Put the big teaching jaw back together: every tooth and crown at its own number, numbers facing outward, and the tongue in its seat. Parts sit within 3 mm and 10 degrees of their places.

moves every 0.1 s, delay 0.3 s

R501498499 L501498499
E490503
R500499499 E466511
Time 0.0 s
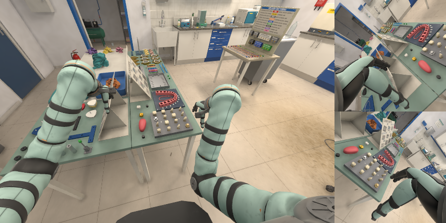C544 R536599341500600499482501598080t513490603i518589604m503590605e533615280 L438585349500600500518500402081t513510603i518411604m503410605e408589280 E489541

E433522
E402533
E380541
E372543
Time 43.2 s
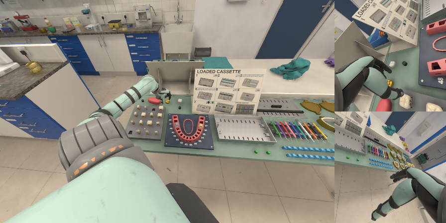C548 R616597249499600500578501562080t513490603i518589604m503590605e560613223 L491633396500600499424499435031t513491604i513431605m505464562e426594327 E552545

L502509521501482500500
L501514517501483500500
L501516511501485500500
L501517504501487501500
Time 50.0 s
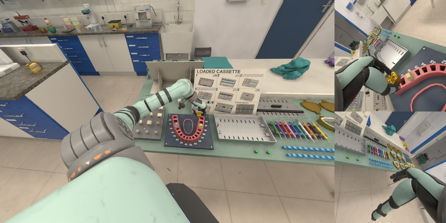C548 R615598248499600500578501562080t513490603i518589604m503590605e560613224 L539632361500600500402500518013t513478604i513442605m505463554e452599335 E552545

L500508497
L500501498500501500500
hold
L500498499
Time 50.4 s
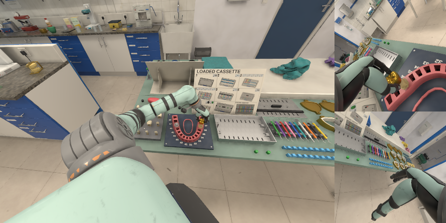C548 R615598248499600500578501562080t513490603i518589604m503590605e559613224 L542641356500600500407500536013t513478604i513442605m505463554e457603333 E552545

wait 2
L500505499e504505496
L500511499e505507494
L499510499e504505496
L499508499
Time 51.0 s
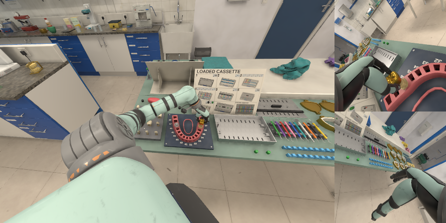C548 R615598249499600500578501562080t513490603i518589604m503590605e559613224 L543641356500600500407500536013t513478604i513442605m505463554e458603333 E552545

L499507499
L500506499
L500504498
L500502498
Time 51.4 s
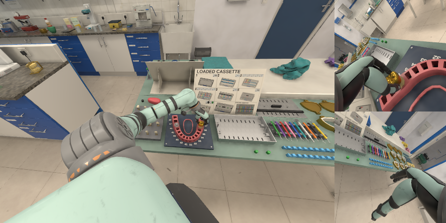C548 R615598249499600500578501562080t513490603i518589604m503590605e560613224 L543646356500600500407501536013t513478604i513442605m505463554e459605331 E552545

L500501499
hold
hold
L500499499500500501500t501491498i501510498
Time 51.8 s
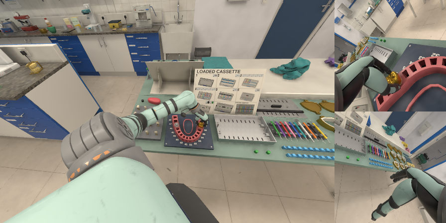C548 R615598249499600500578501562080t513490603i518589604m503590605e560613224 L543649356500600500407500536013t513478604i513442605m505463554e459606330 E552545

Lt500497499i500503499
Lt500501500i500499500
Lt500501500i500499500
Lt500502500i500498500
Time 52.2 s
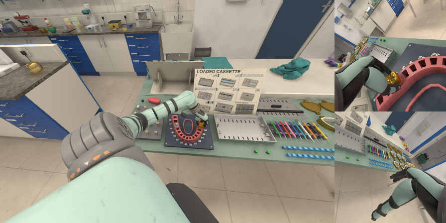C548 R615598249499600500578501562080t513490603i518589604m503590605e560613224 L543649356500600500407500536013t513478604i513442605m505463554e460606330 E552545

Lt500502500i500498500
Lt500506500i500494500m500500501
Lt500507500i500494500m500501505
Lm500501506
Lm500501506
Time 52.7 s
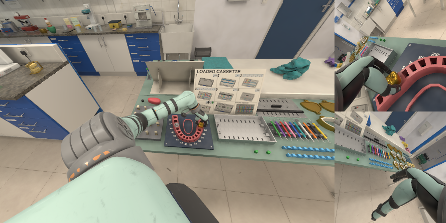C548 R615598249499600500578501562080t513490603i518589604m503590605e560613224 L543649356500600500407500536017t513481604i513440605m505463554e460606330 E552545

L499497499m500500504
L500491499
L500485499m500499502
L500479498
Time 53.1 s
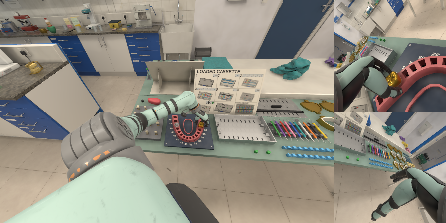C548 R615598249499600500578501562080t513490603i518589604m503590605e560613224 L543649356500600500407500536026t513487604i513434605m505464559e460606330 E552545

L499475499500499500500t500503500i500497500
L494474504500494500500t500508500i500492500
L488475510500489500500t500511500i500489500
L479482517500485500500
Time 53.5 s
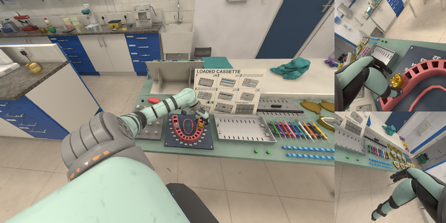C548 R615598249499600500578501562080t513490603i518589604m503590605e559613224 L543644356500600500407500536027t513488604i513434605m505463562e459604332 E552545

L472489522500482500500e476497497
L469494525500482500500
L469497526500482500500
L469499526501481500500
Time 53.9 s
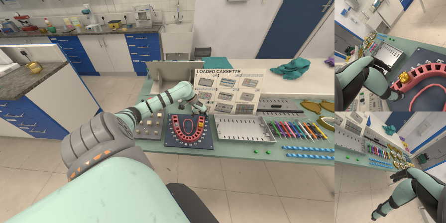C548 R615598249499600500578501562080t513490603i518589604m503590605e559613224 L537634361499600500402499521041t513497604i513424605m505463562e452600334 E552545

L469499525501481500500
L469498525500482500500
L469498525500482500500e486498495
L469499525500482501500e488499495
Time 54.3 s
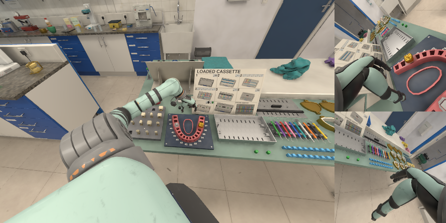C548 R615597249499600500578501562080t513490603i518589604m503590605e560613224 L525633371500600499400500496044t513499604i513423605m505463562e441598332 E552545

L469498526501482501500e489497496
L469498526501481501500
L469498525500481500500
L469499525500482500500
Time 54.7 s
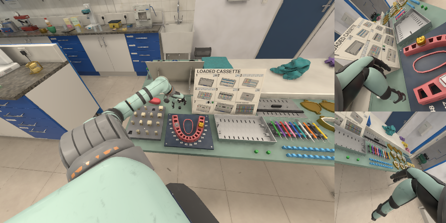C548 R615597248499600500578501562080t513490603i518589604m503590605e560613224 L510633385500600499406500465044t513499604i513423605m505463562e434597330 E552545

L469498525501482501500
L469498526501482501500
L469499526501482501500
L469498525501481500500e501499502
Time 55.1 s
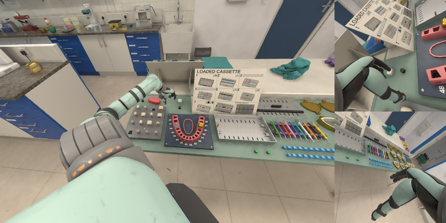C548 R616598248499600500578501562080t513490603i518589604m503590605e560613224 L496633397500600499420499440044t513499604i513423605m505463562e430595329 E552545

L469499525501481500500e503499503
L470502525500482501500e506498505
L472505524500482501500
L478512518501484501500
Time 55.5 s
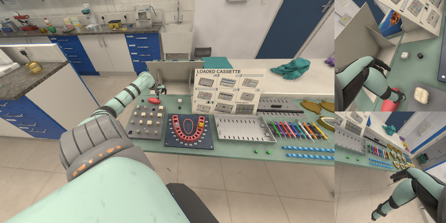C548 R616598248499600500578501562080t513490603i518589604m503590605e560613224 L483633408500600499437499422044t513499604i513423605m505463562e428593329 E552545

L486517511501487501500
L494517505501492500500
L499515500
L500508498
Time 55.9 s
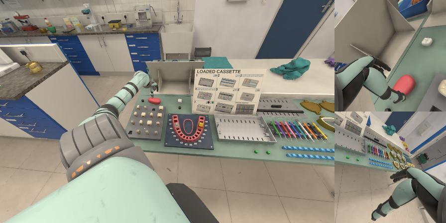C548 R616598248499600500578501562080t513490603i518589604m503590605e560613223 L469637419500600498464499407044t513499604i513423605m505463562e431593331 E552545

hold
hold
hold
L498505505501500501500
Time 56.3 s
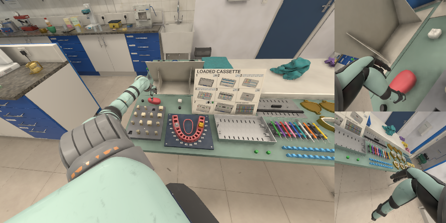C548 R616598248499600500578501562080t513490603i518589604m503590605e560613223 L468644421500600499470499404044t513499604i513423605m505463562e433595331 E552545

L496513511
L498518508
L500521502t500499500i500501500
L500517499t500494500i500506500m500500499
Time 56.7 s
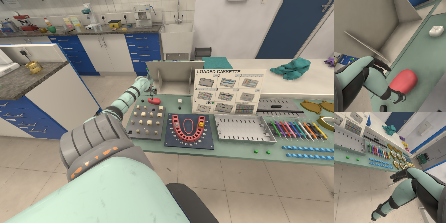C548 R616598248499600500578501562080t513490603i518589604m503590605e560613224 L467646423500600500470500404044t513499604i513423605m505463562e435595332 E552545

L499511498t500498500i500502500m500501500
L500506498t500494500i500506500
L500503498t500501500i500499500m500500501
L500501499
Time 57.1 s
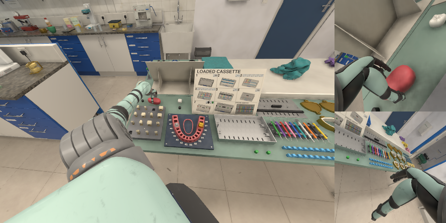C548 R616598248499600500578501562080t513490603i518589604m503590605e560613223 L467654425500600500470499404042t513498604i513424605m505463562e440596333 E552545

hold
hold
hold
L499497498
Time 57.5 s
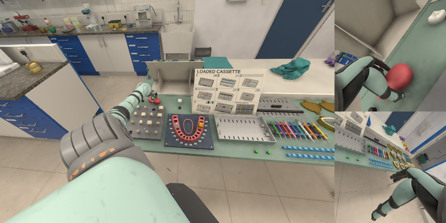C548 R616598248499600500578501562080t513490603i518589604m503590605e560613223 L467657425499600500470500404039t513496604i513426605m505463563e442597333 E552545

L498496498500500499500t500497500i500503500
Lt500495500i500505500
Li500505500
L500498498t500496500i500505500
Lt500496500i500505500
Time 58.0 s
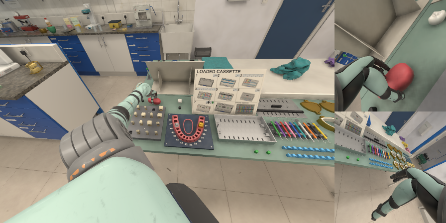C548 R616598248499600500578501562080t513490603i518589604m503590605e560613223 L466657425500600500470500404038t513495604i513427605m505463563e441597333 E552545

Lt500496500i499500500
Lt500497500i500503500m500500499
Lt501491499i501510499m500500498
Lt501485498i502518497m500500497
Lt501483498i501518497
L500497499t501481497i501520497m500500497
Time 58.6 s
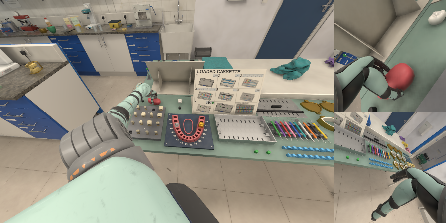C548 R616598248499600500578501562080t513490603i518589604m503590605e560613223 L466657424500600500470500404030t513490604i513431605m505463562e441597333 E552545

L500494499
L500489498m500500497
L500482498
L500476498501499500500
L500472498500494500500m500500497
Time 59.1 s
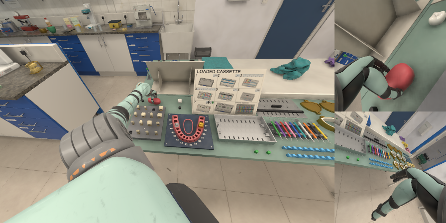C548 R616598248499600500578501562080t513490603i518589604m503590605e560613223 L466656424500600500470500404029t513490604i512433605m505463558e441597333 E552545

L501469497500488500500
L504466494500484500500
L509465490500482500500m500499498
L514469484500482500500
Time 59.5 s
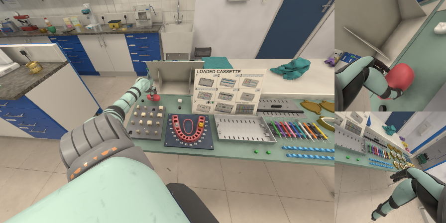C548 R616598248499600500578501562080t513490603i518589604m503590605e560613223 L467646424500600500477500403029t513490604i512433605m505463555e437595332 E552545

L519476478500482500500
L523486474500481500500
L526494472499481500500
L527497471499481500500
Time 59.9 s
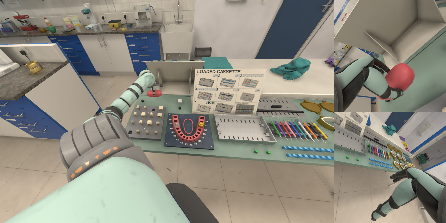C548 R616598248499600500578501562080t513490603i518589604m503590605e560613223 L471633419500600501504501400030t513490604i512433605m505462553e434595331 E552545

L527498471500481500500
L527499471500482500500
L527498470499482500500
L527498470499482501500t500481497
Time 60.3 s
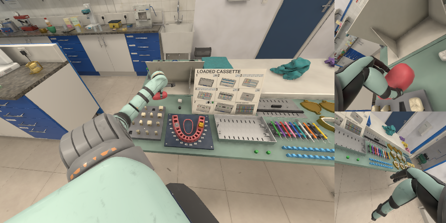C548 R616598248499600500578501562080t513490603i518589604m503590605e560613223 L482630407500600501533501406030t513490604i512433605m505462553e442603328 E552545

L527499470499481501500
L527499470499481500500
L528499470499482500500
L528499470499482501500
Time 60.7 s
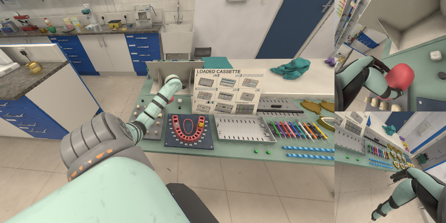C548 R615598248499600500578501562080t513490603i518589604m503590605e560613224 L493630395500600501558501419030t512490604i512433605m505462553e459612323 E552545

L528499470499482501500
L528499469499482501500
L528499469499481501500
L528499470499481501500
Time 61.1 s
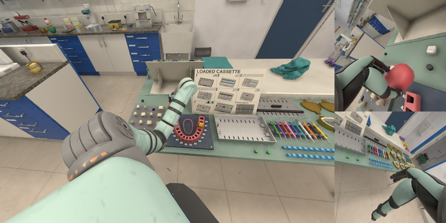C548 R615598248499600500578501562080t513490603i518589604m503590605e559613224 L503630384501600501577500436030t512490604i512433605m505462553e481617313 E552545

L527501470499482500500e536488480
L526507472500482500500e528488483
L523513476500483501500
L515515484499486500500
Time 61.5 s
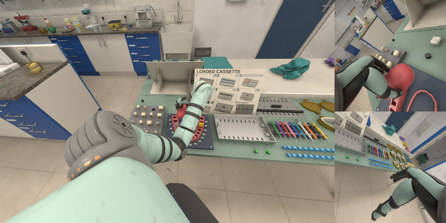C548 R615598249499600500578501562080t513490603i518589604m503590605e559613224 L515630372500600501592500461030t512490604i512433605m505462553e501614302 E552545

L506514492499491500500
L502508497500496500500
hold
L499498499
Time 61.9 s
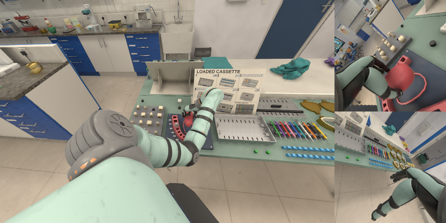C548 R615598249499600500578501562080t513490603i518589604m503590605e559613224 L524637362499600500599501487030t512490604i512433605m505462553e511610295 E552545

hold
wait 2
L499498500
L498498500
hold
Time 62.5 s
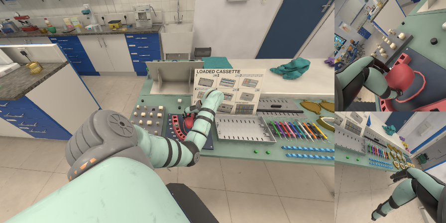C548 R615598249499600500578501562080t513490603i518589604m503590605e559613224 L525639361499600500599501489030t512490604i512433605m505462553e512609295 E552545

hold
hold
L499510499500499499500
L498522500501499499500e487508506
L498523500e486509507
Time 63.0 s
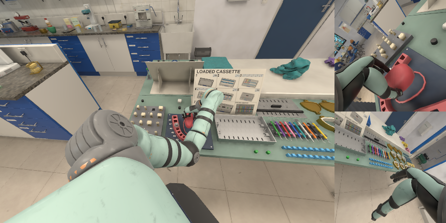C548 R615598249499600500578501562080t513490603i518589604m503590605e559613224 L524639362499600500599501489030t512490604i512433605m505462553e511609295 E552545

L499519499
L499513499
L499508499
L500506499
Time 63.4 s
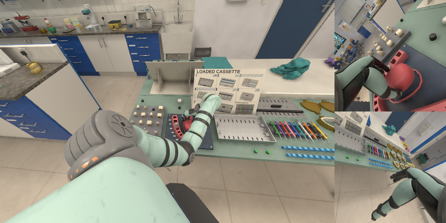C548 R615598249499600500578501562080t513490603i518589604m503590605e559613224 L524647362500600501600500490030t512490604i512433605m505462553e507612297 E552545

L500505499
L500503499
L499502499
hold
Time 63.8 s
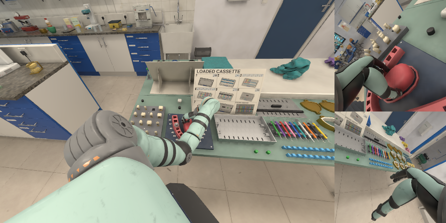C548 R615598248499600500578501562080t513490603i518589604m503590605e559613224 L524652362500600501600500490030t512490604i512433605m505462553e505613297 E552545

hold
Lt500486498i502514498
Lt500495500i501505500
Lt500501500i500499500
Lt500501500
Lt500501500i500498500
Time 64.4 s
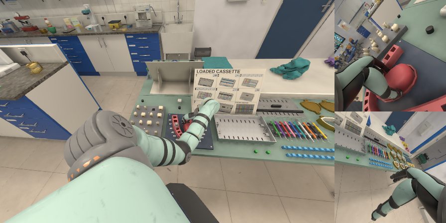C548 R615598249499600500578501562080t513490603i518589604m503590605e559613224 L524653362500600501600500490030t512490604i512433605m505462553e505613298 E552545

L499499499t500502500i500498500
Lt500505500i500494500m500500501
Lm500501505
Lt501502500m500502506
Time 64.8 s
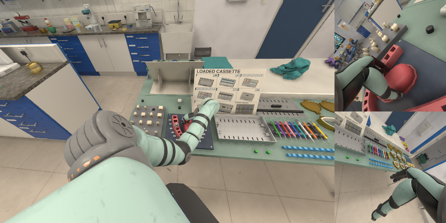C548 R615598249499600500578501562080t513490603i518589604m503590605e559613224 L524654362500600501600500490033t512493604i512432605m505462553e505613298 E552545

Li501499500m500501506
L500497499t501499500m500500505
L500491499
L500484499
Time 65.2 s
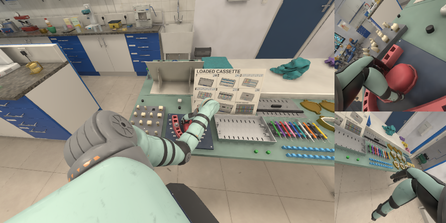C548 R615598249499600500578501562080t513490603i518589604m503590605e559613224 L524654362500600501600500490039t512497604i512426605m505464558e504613298 E552545

L500478499
L500475500500501500500t500497500i500502500m500500501
L499476501500506500500t500498500i500501500
L499478503500511500500t500492500i500507500m500500499e495503503
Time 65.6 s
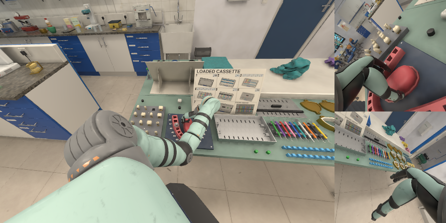C548 R615598249499600500578501562080t513490603i518589604m503590605e559613224 L524650362500600501600500490039t513496604i513426606m505463562e506613297 E552545

L498479508500515501500t500497500i500503500m499500500e489505509
L497481514500518501500t500494500i500506500m500500499e486504514
L496484519500519500500t500501500i500499500m500500501e485502517
L496489521500519500500t500501500i500499500e484502519
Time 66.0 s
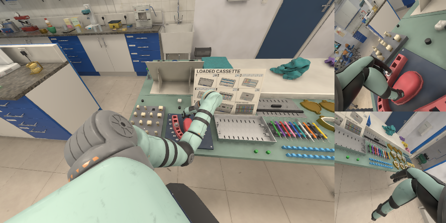C548 R615598249499600500578501562080t513490603i518589604m503590605e559613224 L524639363501600501598500478032t513491604i513430606m505463562e507612296 E552545

L496493523500518500500e482502520
L495495525500518499500e480501522
L495497525500519499500e475500524
L495498525500519500500e472498526
